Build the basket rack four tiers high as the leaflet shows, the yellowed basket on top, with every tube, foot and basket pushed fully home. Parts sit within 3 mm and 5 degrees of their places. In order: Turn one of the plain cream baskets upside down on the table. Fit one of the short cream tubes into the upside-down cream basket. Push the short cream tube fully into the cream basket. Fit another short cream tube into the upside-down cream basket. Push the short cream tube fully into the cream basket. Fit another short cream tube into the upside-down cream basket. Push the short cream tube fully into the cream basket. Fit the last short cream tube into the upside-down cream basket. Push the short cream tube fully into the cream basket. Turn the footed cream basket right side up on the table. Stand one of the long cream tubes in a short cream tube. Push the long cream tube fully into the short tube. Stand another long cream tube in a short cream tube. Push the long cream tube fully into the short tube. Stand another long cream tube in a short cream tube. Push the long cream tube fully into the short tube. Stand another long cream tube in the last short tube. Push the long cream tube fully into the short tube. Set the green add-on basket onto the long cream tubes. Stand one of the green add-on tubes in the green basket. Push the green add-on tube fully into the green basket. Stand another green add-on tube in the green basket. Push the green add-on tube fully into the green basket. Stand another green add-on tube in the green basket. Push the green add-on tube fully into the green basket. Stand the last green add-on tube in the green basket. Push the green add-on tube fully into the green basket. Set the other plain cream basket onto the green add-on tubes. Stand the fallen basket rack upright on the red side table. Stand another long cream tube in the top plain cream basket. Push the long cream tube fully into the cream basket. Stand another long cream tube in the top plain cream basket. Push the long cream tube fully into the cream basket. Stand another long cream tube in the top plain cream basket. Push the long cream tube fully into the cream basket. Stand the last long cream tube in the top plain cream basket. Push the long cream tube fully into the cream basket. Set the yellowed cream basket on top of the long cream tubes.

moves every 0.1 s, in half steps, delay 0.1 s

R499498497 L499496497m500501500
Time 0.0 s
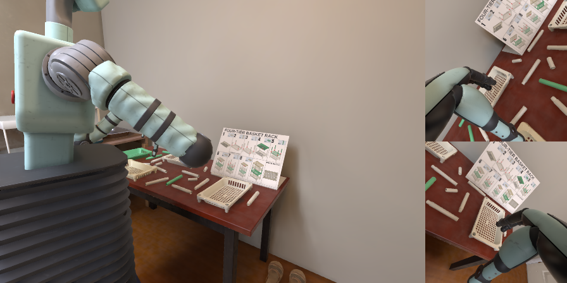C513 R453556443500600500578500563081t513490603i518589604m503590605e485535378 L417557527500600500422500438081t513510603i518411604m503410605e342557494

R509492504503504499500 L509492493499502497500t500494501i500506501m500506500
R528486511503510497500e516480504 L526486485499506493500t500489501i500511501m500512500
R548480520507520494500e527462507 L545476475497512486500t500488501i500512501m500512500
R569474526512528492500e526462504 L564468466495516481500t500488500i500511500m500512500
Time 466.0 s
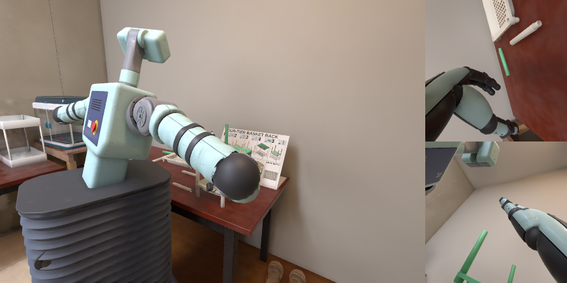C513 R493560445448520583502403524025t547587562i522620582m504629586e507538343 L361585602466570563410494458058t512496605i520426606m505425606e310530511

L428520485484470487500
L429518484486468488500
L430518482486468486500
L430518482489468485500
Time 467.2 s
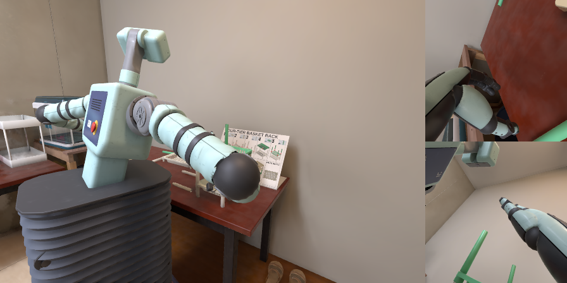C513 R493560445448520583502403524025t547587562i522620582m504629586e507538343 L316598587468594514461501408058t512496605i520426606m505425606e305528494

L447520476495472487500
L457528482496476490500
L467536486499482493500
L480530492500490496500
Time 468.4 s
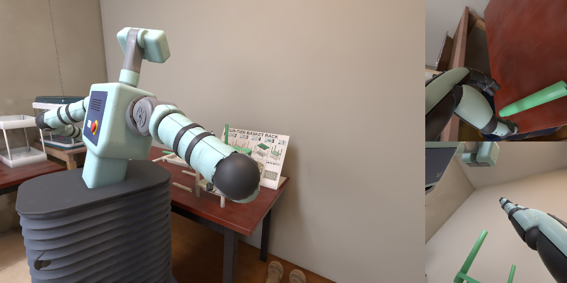C513 R493560445448520583502403524025t547587562i522620582m504629586e507538343 L305610582475597505481500402056t512495605i520426606m505427606e307535492

L500532500t500496500m500505500
L500528500t500496500i500503500m500505500
L498522499t500496500m500506500
L500514500t500496500i500503500m500506500
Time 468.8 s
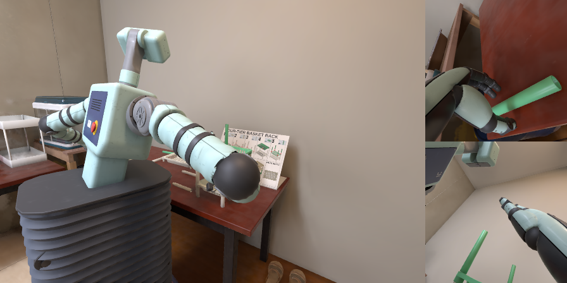C513 R493560445448520583502403524025t547587562i522620582m504629586e507538343 L305618582475597505480500402045t512489605i520430606m505434606e309540493

L499506497t500496500i500504500m500506500
Lt500496500m500506500
Lt500496500i500505500m500506500
L500498500t500496500i500505500m500506500
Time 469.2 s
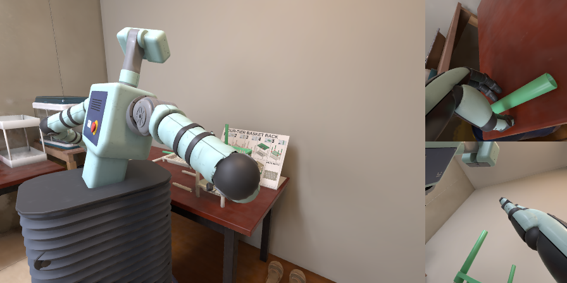C513 R493560445448520583502403524025t547587562i522620582m504629586e507538343 L305619582475597505480500402036t513485605i520434606m505441606e309541493

Lt500496500i500506500m500506500
Lt500495500i500507500m500506500
Lt500495500i500507500m500506500
Lt500495499i500507499m500506499
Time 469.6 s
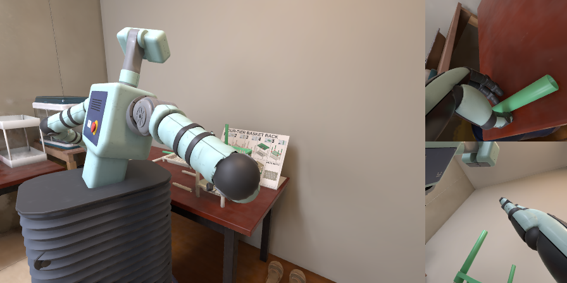C513 R493560445448520583502403524025t547587562i522620582m504629586e507538343 L305619582475597505480500402024t513481605i520441606m505447606e309541494

Lt500500499i500507499m500501499
Li500506500
Li500505500
Li500505500
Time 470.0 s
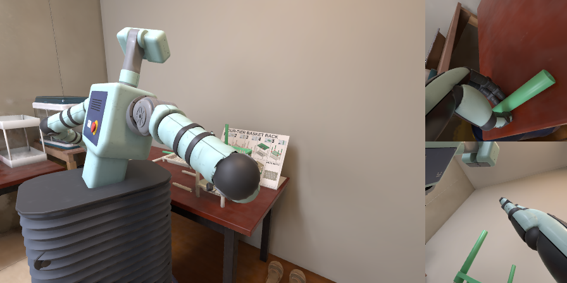C513 R493560445448520583502403524025t547587562i522620582m504629586e507538343 L305619582475597505480500402019t513481604i520449606m505449606e309541494

Li500506500
L499490497t500500501i500505500
L499482497i500506500
L500470500t501494499i500502498m500503499
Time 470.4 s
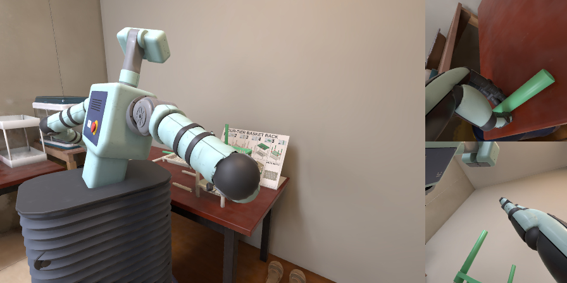C513 R493560445448520583502403524025t547587562i522620582m504629586e507538343 L305618582475597505480500402017t512481604i520454606m505449605e309541493

L498458499t501488497i499504497m500505498
L500456500t502483496i498505497m500507497
L498460499t501485496
L499476497t501485496i498509497m499506497
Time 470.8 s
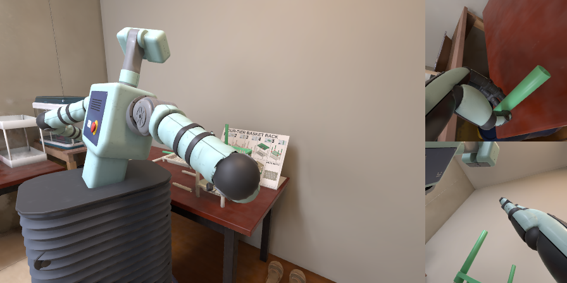C513 R493560445448520583502403524025t547587562i522620582m504629586e507538343 L305610582475597505480500402013t513478604i520454605m506451604e307535492

Lm499507498
hold
hold
L519494495502502496500
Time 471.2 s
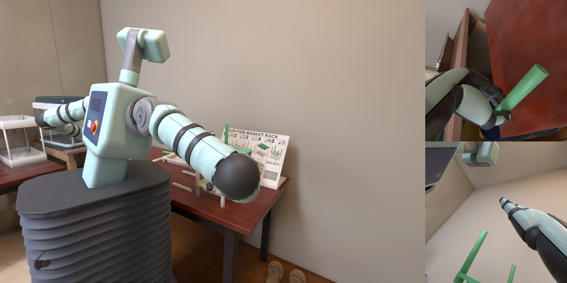C513 R493560445448520583502403524025t547587562i522620582m504629586e507538343 L305608582475597505480500402012t513478604i520454606m505452605e306533492

L545492490503504493500
L570490483504508491500
L590490481505510487500
L597490480504510484500
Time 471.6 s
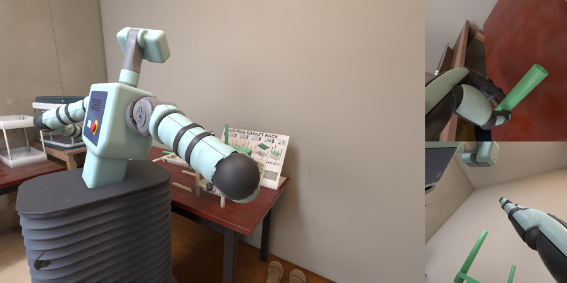C513 R493560445448520583502403524025t547587562i522620582m504629586e507538343 L320606580482598509475505403012t513478604i520454606m505452605e307536487

L598490478504512484500
L598490478505514483500
L598488478506514481500
L599488480506514481500e515536485
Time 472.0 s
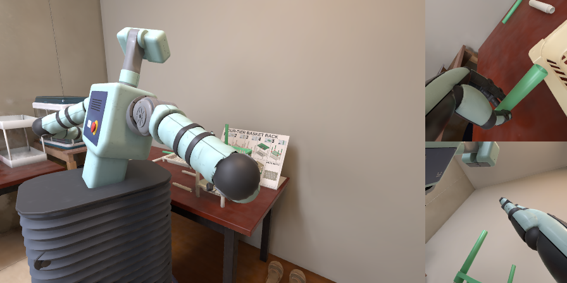C513 R493560445448520583502403524025t547587562i522620582m504629586e507538343 L339605576493599514468511406012t513478604i520454606m505452605e309541484

L597490480506514481500e518538492
L597490480504514480500
L597490480505514478500
L597490480505516478500
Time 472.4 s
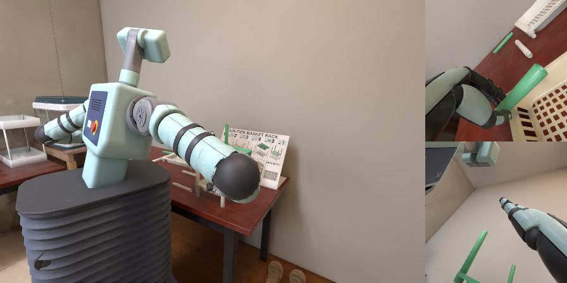C513 R493560445448520583502403524025t547587562i522620582m504629586e507538343 L362603572508598518461519410012t513478604i520454606m505452605e312548481

L597490480503518477500
L595490479502518479500
L595490479502518479500
L596490481501518477500
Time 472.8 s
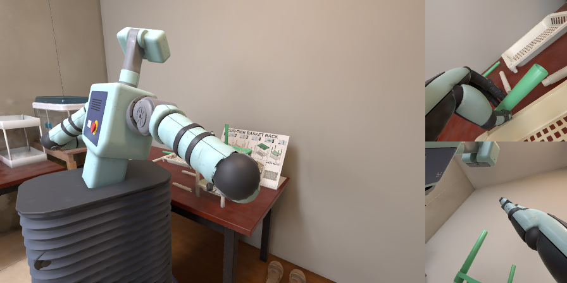C513 R493560445448520583502403524025t547587562i522620582m504629586e507538343 L384601567526595518454529416012t513478604i520454606m505452605e316556483

L596490481500518478500
L596490481500520478500
L595490481498520478500
L594490482496520479500e533534542
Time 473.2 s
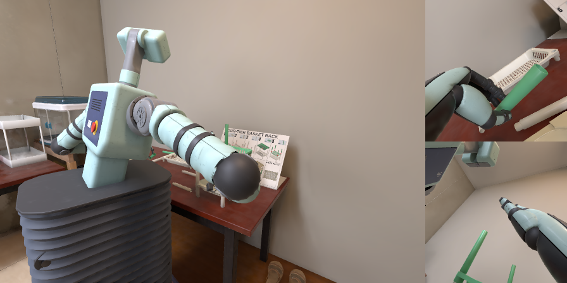C513 R493560445448520583502403524025t547587562i522620582m504629586e507538343 L407599563543589514448537423012t513478604i520454606m505452605e322563488

L596490483495522481500
L598490482495522481500
L596490481494522482500
L593490484493522484500
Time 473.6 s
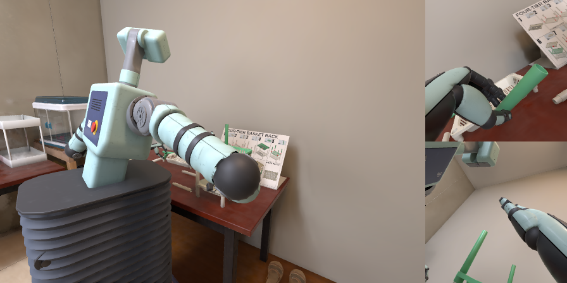C513 R493560445448520583502403524025t547587562i522620582m504629586e507538343 L429597559557582503442543431012t513478604i520454606m505452605e329571498

L586490486493520484500
L563492489496516490500
L538494492499510493500
L517496496
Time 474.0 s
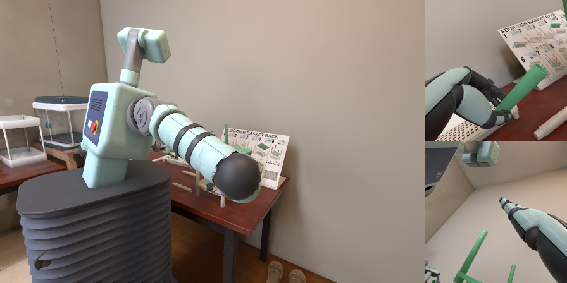C513 R493560445448520583502403524025t547587562i522620582m504629586e507538343 L446596556564576492437546437012t513478604i520454606m505452605e338575511

hold
hold
hold
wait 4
B502496500
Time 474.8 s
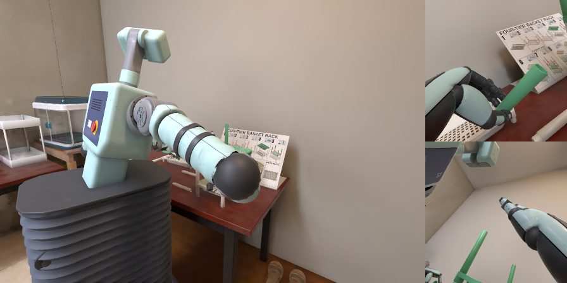C513 R493560445448520583502403524025t547587562i522620582m504629586e507537343 L448596556565576491437547438012t513478604i520454606m505452605e339575512

B506484500
L503498499 B510471500
L507496494499500502500 B513463500
L505494493 B513465500
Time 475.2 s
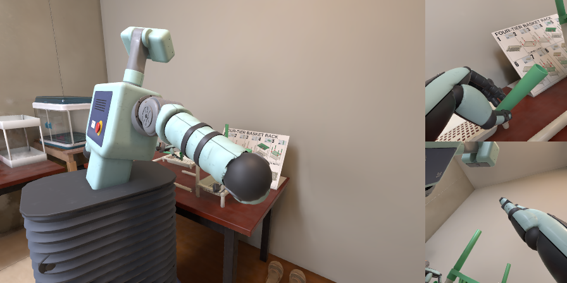C513 R500559440448520583502403524025t547587562i522620582m504629586e513538339 L455596552565575491437547438012t513478604i520454606m505452605e346575508

B509475500
hold
hold
hold
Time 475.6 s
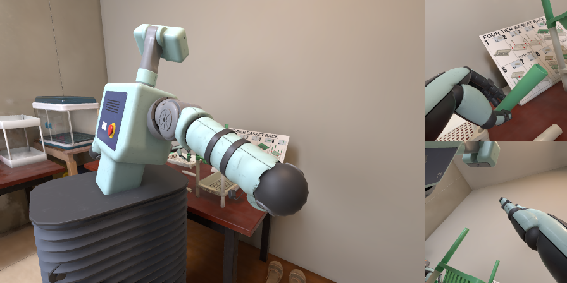C513 R510560435448519583502403524025t547587562i522620582m504629586e523537333 L464595546564576491437546438012t513478604i520454606m505452605e355575503

hold
hold
hold
hold
